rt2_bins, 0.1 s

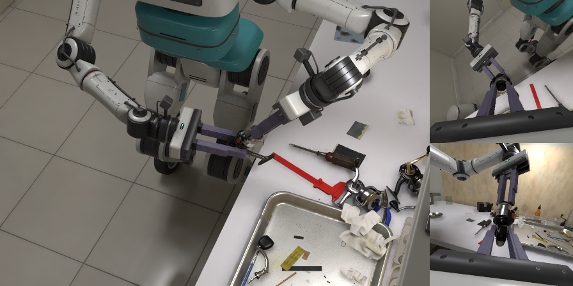R 398 311 887, -18 98 -12, 98 18 0, 31. L 391 354 960, 10 -60 -79, -87 33 -36, 26. Camera 1175 630 1954, -56 -28 -78, -40 92 -5

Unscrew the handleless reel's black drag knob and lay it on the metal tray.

0 128 128 128 128 128 128 255 128 128 128 126 153 161 254
